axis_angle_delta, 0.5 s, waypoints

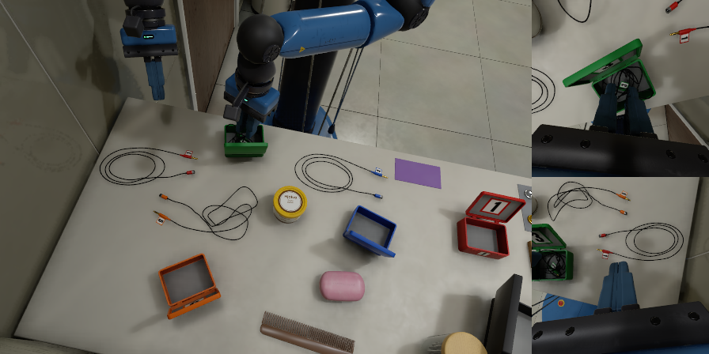R 415 -218 144, 50 26 -83, 51 -86 3, 0. L 387 -39 86, 9 -3 -100, -26 -97 1, 15. Base. Camera 805 103 714, -46 -9 -89, -34 94 8

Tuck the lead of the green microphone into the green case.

right position: 0.0 0.1 0.0; gripper: 0.5
left position: 0.1 0.0 -1.5; rotation: 0.32 0.30 -0.90 1.6; gripper: 1.4
base: 0.0 0.0 0.0
